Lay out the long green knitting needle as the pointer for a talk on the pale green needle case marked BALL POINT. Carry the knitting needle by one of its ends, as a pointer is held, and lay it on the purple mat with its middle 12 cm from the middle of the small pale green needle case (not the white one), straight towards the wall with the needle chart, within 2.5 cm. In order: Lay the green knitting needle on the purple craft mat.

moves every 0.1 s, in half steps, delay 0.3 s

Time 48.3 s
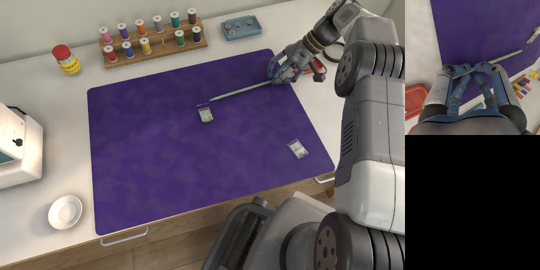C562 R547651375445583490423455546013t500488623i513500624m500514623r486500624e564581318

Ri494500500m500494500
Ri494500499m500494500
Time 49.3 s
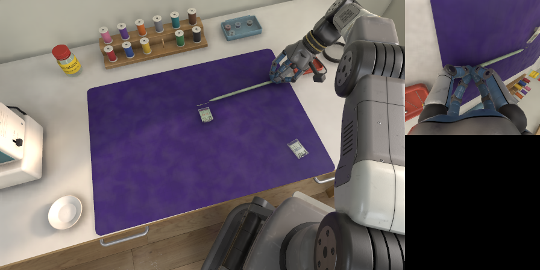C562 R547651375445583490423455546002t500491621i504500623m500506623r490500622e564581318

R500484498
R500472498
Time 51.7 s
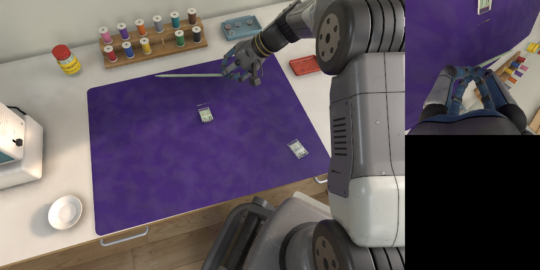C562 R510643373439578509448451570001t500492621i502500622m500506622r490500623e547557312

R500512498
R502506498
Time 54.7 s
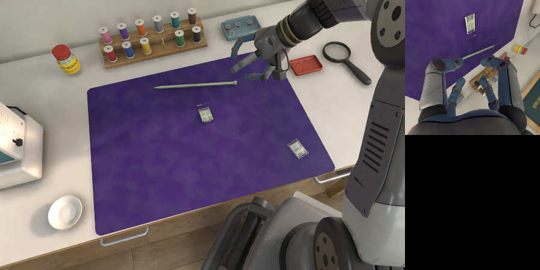C562 R519621360438578510449451570045t500470623i529500623m500529623r470500623e551538297

hold
hold
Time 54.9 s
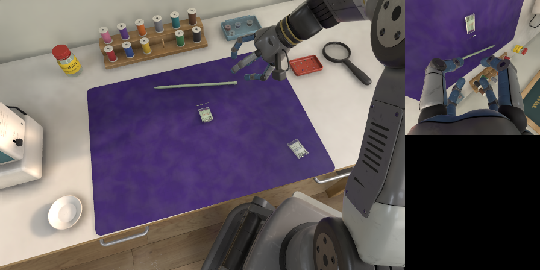C562 R519621360438578510449451570045t500470623i529500623m500529623r470500623e551539297

done
